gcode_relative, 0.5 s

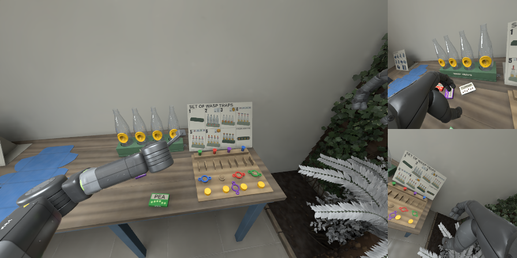R 378 -440 482, 0 0 -100, 100 -8 0, 52, tips 15 13 124, 24 80 125, 7 80 125, -10 40 66, -21 39 59. L 479 145 201, 32 -10 -94, -66 -74 -15, 48, tips 15 -15 124, 24 -78 125, 6 -78 125, -10 -41 66, -22 -39 60. Base. Head 0 36. Camera 82 -1 645, 81 0 -59, 0 -100 0

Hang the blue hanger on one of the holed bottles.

T1 G91 G1 X0.1 Y-0.5 Z-0.2 A0.0 B0.0 C0.0 S51.7
T2 G91 G1 X-6.3 Y-98.2 Z-49.1 A4.5 B8.4 C-17.6 S47.7
